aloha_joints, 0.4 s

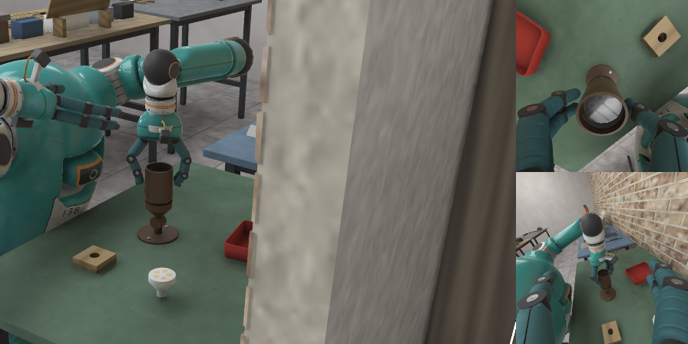R joints 40 70 58 128 -44 80 -85, 301 -236 1193, 30 92 -25, 93 -34 -13, 126, tips 0 -75 146, 12 74 147, -12 74 147. L joints 130 39 -68 112 -70 94 -46, 349 -32 985, 0 0 -100, -87 -50 0, 62, tips 0 40 145, 12 -39 146, -12 -39 147. Torso joints 379. Camera 920 -1236 1563, -26 88 -38, 95 31 7
[2.277, 0.685, -1.183, 1.962, -1.216, 1.642, -0.804, 0.49, 0.000, 0.040, 0.145, 0.012, -0.039, 0.146, -0.012, -0.039, 0.147, 0.693, 1.227, 1.008, 2.239, -0.764, 1.399, -1.489, 1.00, 0.000, -0.075, 0.146, 0.012, 0.074, 0.147, -0.012, 0.074, 0.147, 0.379]

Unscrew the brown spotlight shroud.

[2.202, 0.645, -1.088, 1.953, -1.258, 1.738, -1.675, 0.49, 0.000, 0.040, 0.145, 0.012, -0.039, 0.146, -0.012, -0.040, 0.147, 0.696, 1.231, 1.008, 2.237, -0.762, 1.399, -1.488, 1.00, 0.000, -0.075, 0.146, 0.012, 0.074, 0.147, -0.012, 0.074, 0.147, 0.378]
